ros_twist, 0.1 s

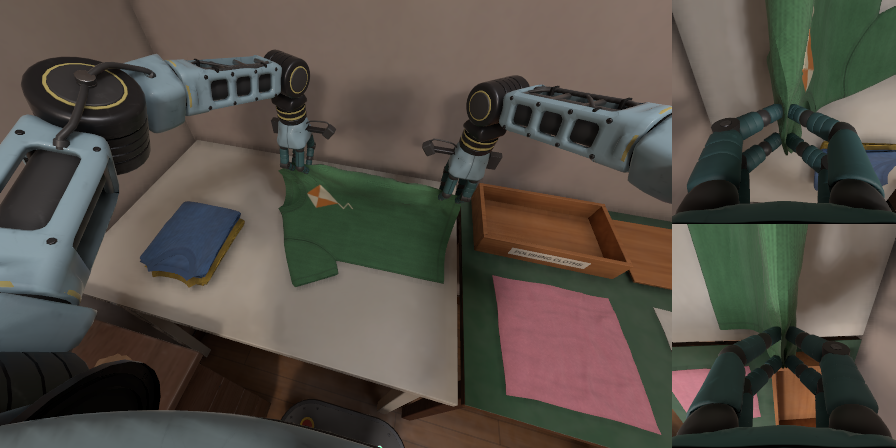R 612 -125 153, 5 0 -100, 100 -2 5, 0, tips 19 -8 131, 19 8 132, -19 9 132, -19 -8 131. L 621 235 153, 5 0 -100, -100 2 -5, 0, tips 18 9 128, 19 -7 128, -19 -8 128, -19 8 128. Base. Head 14 52. Camera 129 19 593, 60 15 -79, 25 -97 0

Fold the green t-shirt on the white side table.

right_twist: {linear: {x: 0.023, y: 0.000, z: 0.095}, angular: {x: -0.01, y: -0.26, z: -0.02}}
right_gripper: {position: 0.000}
right_thumb: {thumb_x: 0.000, thumb_y: 0.000, thumb_z: 0.000}
right_index: {index_x: 0.000, index_y: 0.000, index_z: 0.000}
right_middle: {middle_x: 0.000, middle_y: 0.000, middle_z: 0.000}
right_ring: {ring_x: 0.000, ring_y: 0.000, ring_z: 0.000}
left_twist: {linear: {x: 0.016, y: 0.000, z: 0.095}, angular: {x: 0.00, y: -0.26, z: -0.01}}
left_gripper: {position: 0.000}
left_thumb: {thumb_x: 0.000, thumb_y: 0.000, thumb_z: 0.000}
left_index: {index_x: 0.000, index_y: 0.000, index_z: 0.000}
left_middle: {middle_x: 0.000, middle_y: 0.000, middle_z: 0.000}
left_ring: {ring_x: 0.000, ring_y: 0.000, ring_z: 0.000}
cmd_vel: {linear: {x: 0.000, y: 0.000}, angular: {z: 0.00}}
head: {pan: 0.00, tilt: 0.00}
